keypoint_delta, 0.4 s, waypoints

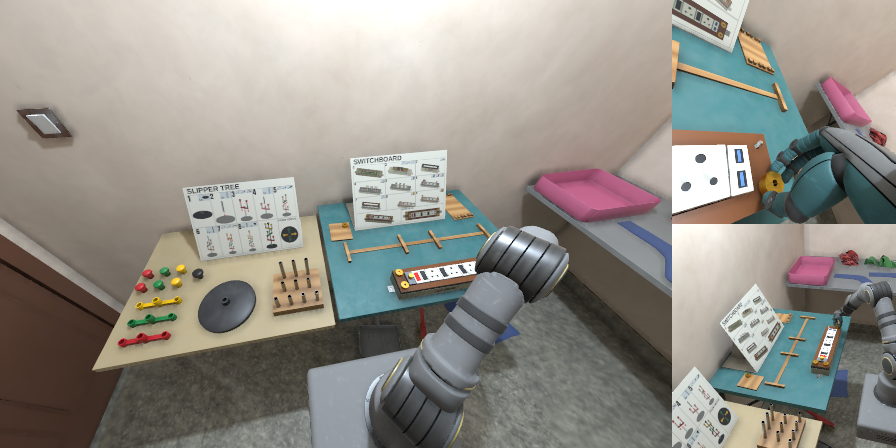R 532 625 436, 0 100 0, 66 0 76, 18, tips 12 23 104, 21 54 106, 5 54 105. Base. Head -10 44. Camera 695, 0 69 72, 100 0 0

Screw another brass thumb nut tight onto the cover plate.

R499500500532499484469499517t499495500i500504500m500505500 B500500500
